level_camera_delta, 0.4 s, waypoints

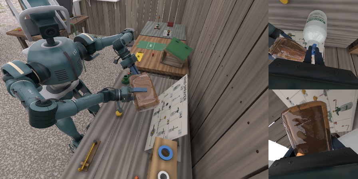R 67 532 542, 99 5 14, -9 94 32, 90. L 33 511 699, 53 79 -30, 49 1 87, 11. Base. Camera 746, 2 68 74, 100 -3 0

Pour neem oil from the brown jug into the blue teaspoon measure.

R500493499497500498490 L500500500500501501489 B500500500
